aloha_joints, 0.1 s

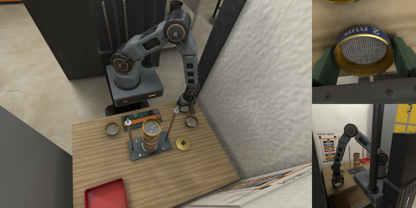R joints -57 42 119 0 19 57, 269 320 25, 0 0 -100, -1 -100 0, 82. Torso joints 486. Base. Camera 689 -90 807, -52 25 -82, 33 94 8
[-0.991, 0.734, 2.069, 0.004, 0.340, 1.000, 0.87, 0.486, 0.000, 0.000, 0.000]

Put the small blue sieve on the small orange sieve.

[-0.992, 0.734, 2.070, 0.004, 0.339, 1.000, 0.47, 0.486, 0.000, 0.000, 0.000]
